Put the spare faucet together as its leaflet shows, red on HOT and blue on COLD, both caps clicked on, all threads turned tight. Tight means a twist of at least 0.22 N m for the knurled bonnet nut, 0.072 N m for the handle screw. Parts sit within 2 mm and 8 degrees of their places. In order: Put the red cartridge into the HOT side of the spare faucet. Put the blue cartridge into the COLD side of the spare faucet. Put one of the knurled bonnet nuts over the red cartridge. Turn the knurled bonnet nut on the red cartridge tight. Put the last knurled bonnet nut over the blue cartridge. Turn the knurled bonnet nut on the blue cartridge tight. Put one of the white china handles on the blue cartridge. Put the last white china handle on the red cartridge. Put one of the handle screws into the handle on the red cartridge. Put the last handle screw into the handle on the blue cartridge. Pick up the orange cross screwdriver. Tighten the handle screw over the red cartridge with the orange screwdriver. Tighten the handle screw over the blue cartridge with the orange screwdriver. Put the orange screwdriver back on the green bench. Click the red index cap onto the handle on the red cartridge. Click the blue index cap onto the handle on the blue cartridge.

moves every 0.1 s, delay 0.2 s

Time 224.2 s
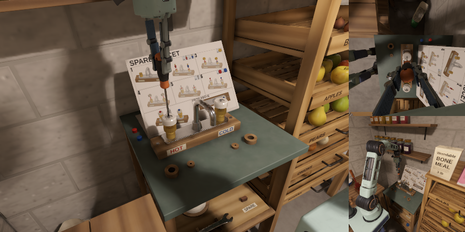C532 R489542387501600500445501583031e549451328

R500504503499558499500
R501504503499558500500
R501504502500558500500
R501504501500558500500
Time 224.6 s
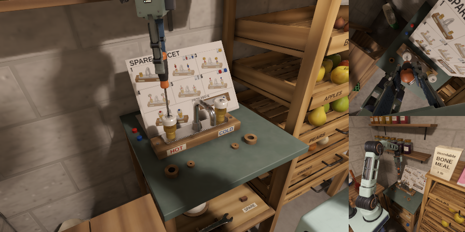C532 R489542389501600498527501596031e545452325

R502504501500558500500
R502504501500558500500
R502504501500557500500
R502504500500558500500
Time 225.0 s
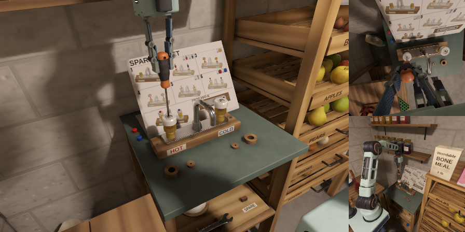C532 R490542389500600498591501541031e543452323

R502504500500557500500
R502505499500558500500e490501490
R501505499500559500500
R501505498500558499500
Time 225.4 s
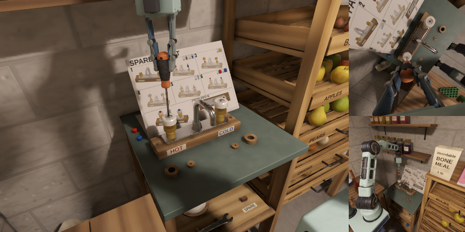C532 R491542389499600498590500457031e541452320

R500505498500557499500
R500505498500558500500
R500504498500554500500
R499501499500534499500
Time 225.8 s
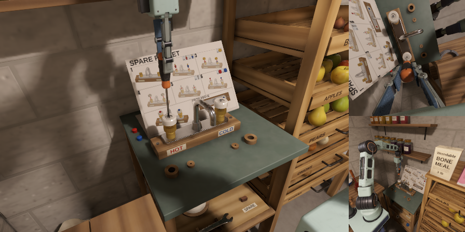C532 R492542388498600499526499403031e537452316

R499497500501509499500
R500496501501486500500
R501496502501468501500
R500498502500454500500
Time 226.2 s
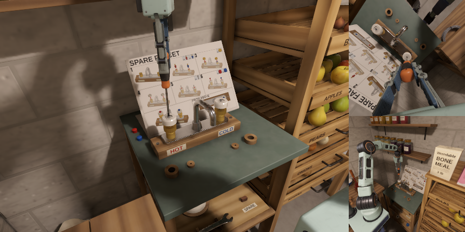C532 R492542388499600500490499400031e535453314

R499499502500445500500
R498499502500442500500
R498499502501442501500
R498500502501441501500
